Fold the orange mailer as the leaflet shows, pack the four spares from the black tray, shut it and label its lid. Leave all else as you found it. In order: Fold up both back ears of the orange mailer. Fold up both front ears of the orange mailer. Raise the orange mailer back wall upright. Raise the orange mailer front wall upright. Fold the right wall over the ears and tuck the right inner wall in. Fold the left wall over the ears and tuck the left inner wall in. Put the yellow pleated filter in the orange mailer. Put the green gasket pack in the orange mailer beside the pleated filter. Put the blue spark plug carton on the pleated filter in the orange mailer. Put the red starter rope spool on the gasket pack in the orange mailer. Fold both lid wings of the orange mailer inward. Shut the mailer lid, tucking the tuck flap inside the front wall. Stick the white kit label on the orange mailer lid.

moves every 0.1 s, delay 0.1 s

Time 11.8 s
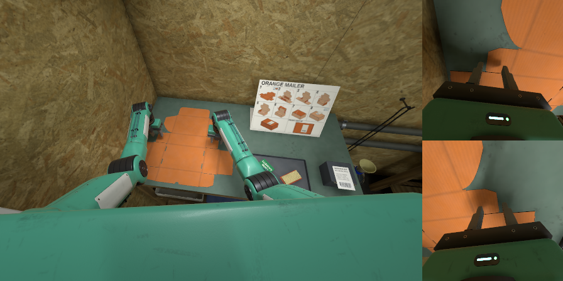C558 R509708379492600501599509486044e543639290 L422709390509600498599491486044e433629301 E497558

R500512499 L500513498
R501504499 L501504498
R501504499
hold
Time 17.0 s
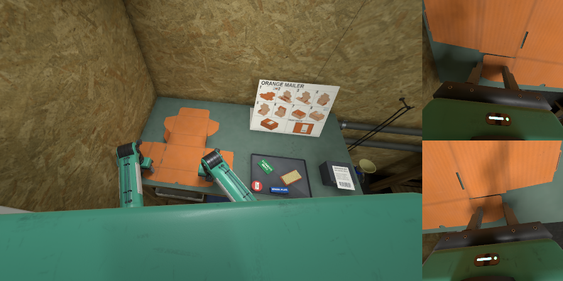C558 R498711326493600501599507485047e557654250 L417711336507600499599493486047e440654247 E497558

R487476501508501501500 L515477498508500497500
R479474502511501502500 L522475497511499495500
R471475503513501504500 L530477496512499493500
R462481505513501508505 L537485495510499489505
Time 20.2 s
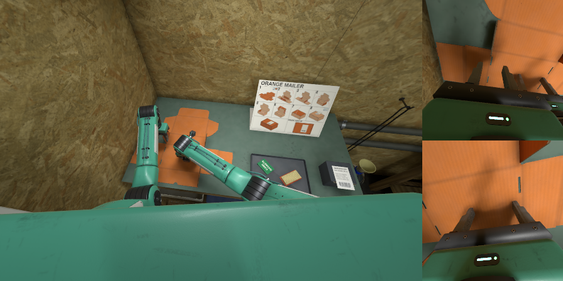C558 R471712356502598519599501486089e541641287 L434694376501600501599499486045e444643282 E497558

R499516465 L500500508499500501500
R499516467 L500498502
R500516474
R501516480
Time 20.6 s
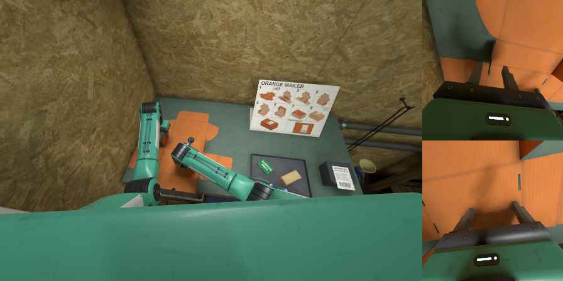C558 R470712346502598520599501486089e544644282 L434694379500600500599500486045e444640287 E497558

R502516485
L500500500
hold
hold
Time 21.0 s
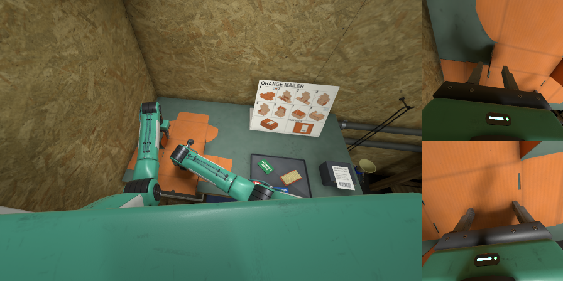C558 R470712344502598520599501486089e544645281 L434694379500600500599500486045e443640287 E497558

hold
hold
hold
L499500500
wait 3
R504516493 L499509505500501500495
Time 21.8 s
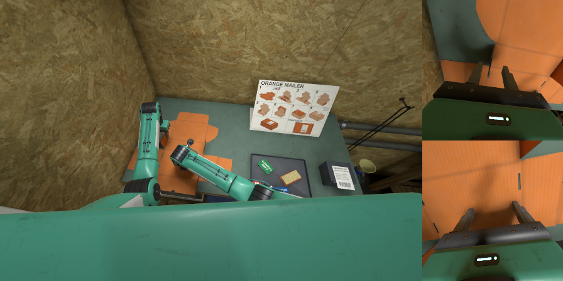C558 R470712344502598520599501486089e544645281 L434694380500600500599500486045e443640287 E497558

R504516496 L498520510500502500485
L499523509
L500521504500501500488
L500514502
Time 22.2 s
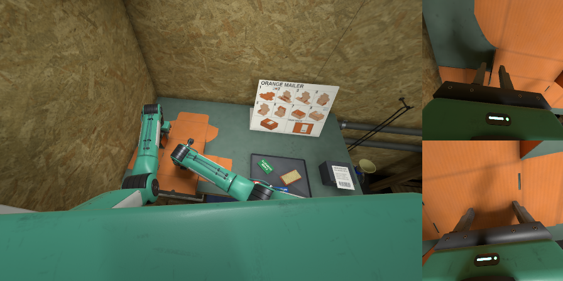C558 R470712345502598518599501486089e544645282 L434701383500600500599500484030e442638291 E497558

L500508500
L500503500
hold
hold
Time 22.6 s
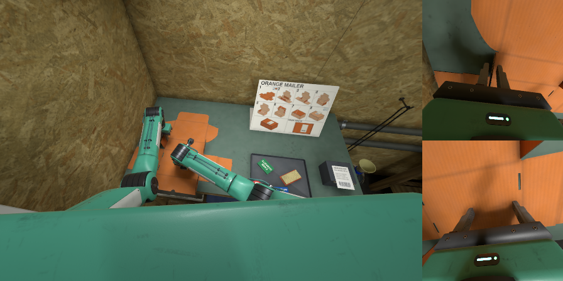C558 R470712345502598518599501486089e544645282 L434706384500600500599500484018e441638292 E497558

L500500500500500500482
hold
hold
hold
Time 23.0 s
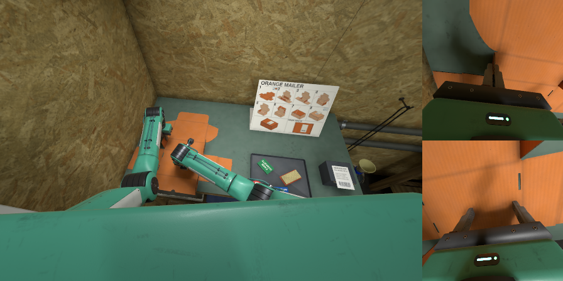C558 R470712345502598518599501486089e544645282 L434706384500600500599500484003e441638292 E497558

hold
hold
L497496498502500500500
L496493494504500500500
L496490489506500500500
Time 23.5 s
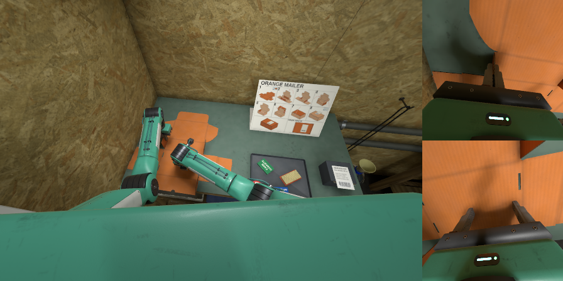C558 R470712345502598517599501486089e544644282 L434705383502600502599499484003e442638291 E497558

R505515497 L496487485506500500500
L496488481507500500500
L496490479507501500500
L497493476507502499500
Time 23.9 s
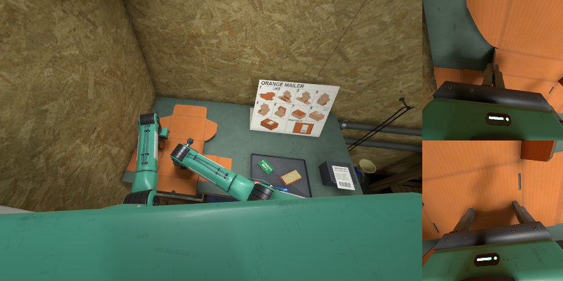C558 R470712344501599517599501488089e544645282 L433701377503599515599500485003e443645278 E497558

L497497475507502499500
L497503475507501499500
L497508475507501500500
L497512476506501501500
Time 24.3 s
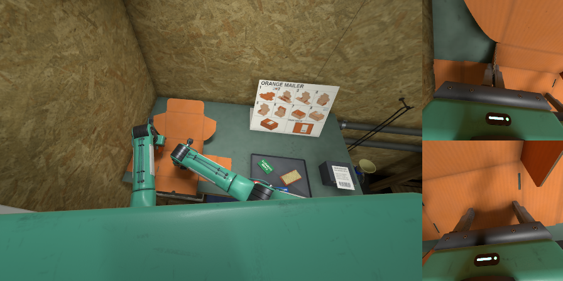C558 R469712345501599517599501488089e544645282 L431700369506595530599499485003e444651263 E497558

L497516478505501500500
L497518483503501501500
L498520487
L499519491
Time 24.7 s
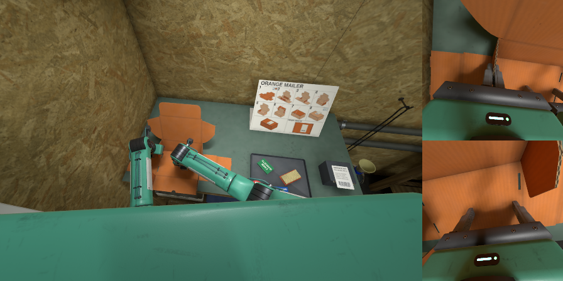C557 R469712346501598518599501488089e544644284 L430703363507592539599499484003e445654252 E497558

L499517495
L499515498497500501500
hold
hold
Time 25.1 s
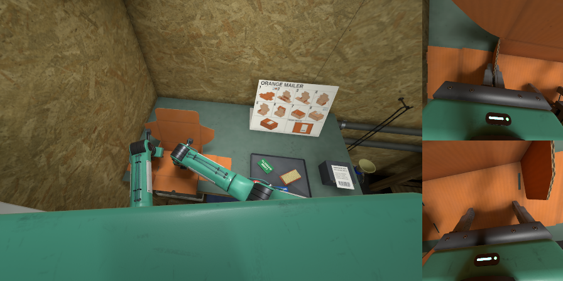C557 R469712346501598518599501488089e544644284 L430706361507592539599500484003e444654250 E497558

hold
L499513496
R506513498499503499495 L498517492
R505502496500503500500 L498519492
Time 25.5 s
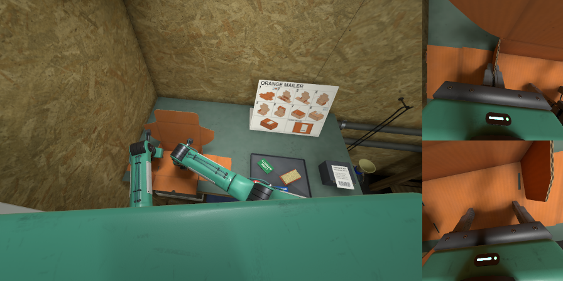C557 R469712346501598518599501488089e544644284 L430707360507592539599500483003e444654249 E497558

R503489491502503501468 L499518495
R492484480507502505500 L499515497
R483485470511501508466 L500512497
R479490462513501510500
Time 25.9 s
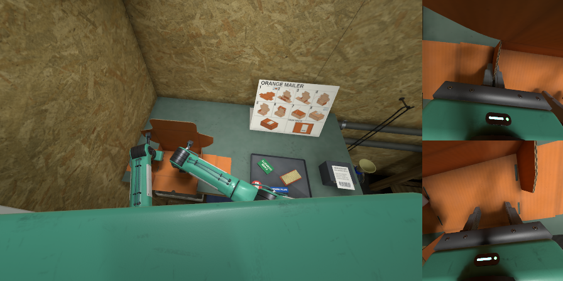C558 R468708339497597524599506486047e547647278 L429710357506592538599500484003e444654245 E497558

R477493460514501511476e512512466
R476498458514502511500e509510465
R474501456515503511494e504509461
R474505456516504511500e499507460
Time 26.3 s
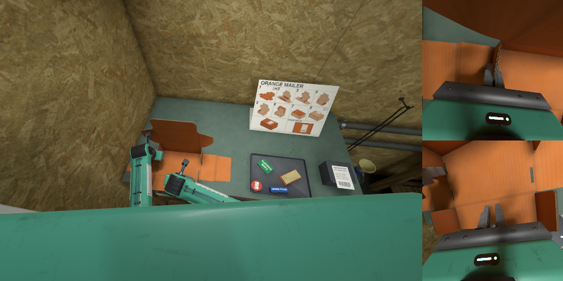C557 R457706322483588544596524487004e551652263 L429710358506592538599500484003e444654246 E497558

R475509458515504510495e496504463
R480516468511503508500
R487522481507502505500
R495523494504501503500
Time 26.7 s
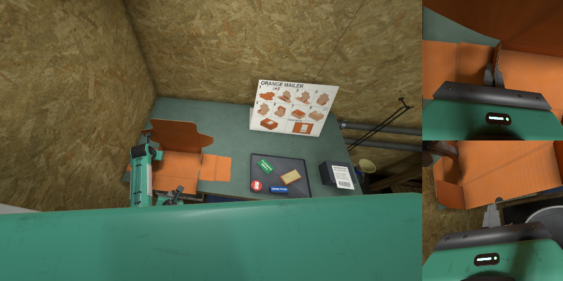C557 R448711306475576561591539488000e550654248 L429710358506592538599500484003e444654247 E497558

R499519502501500501500
R501510508
R501501512
R502492512499499500500
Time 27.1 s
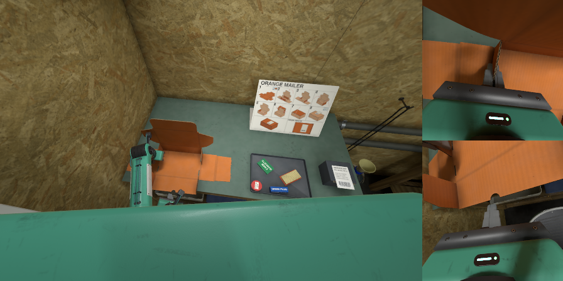C557 R447717308475574562591541489000e548654247 L429710358506592538599500484003e444654247 E497558

R502485510497499500500e507500510
R502480508494498500500
R501476510491496501500
R499474514489495502500
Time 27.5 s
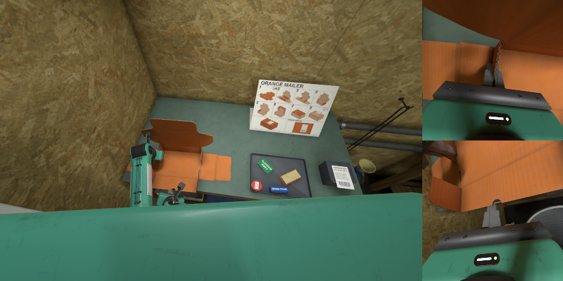C557 R448711311473578556591540488000e550654251 L429710358506592538599500484003e444654247 E497558

R498474518489495502500
R498478523488495501500e501496530
R497482527488494501500
R497488527489495501500
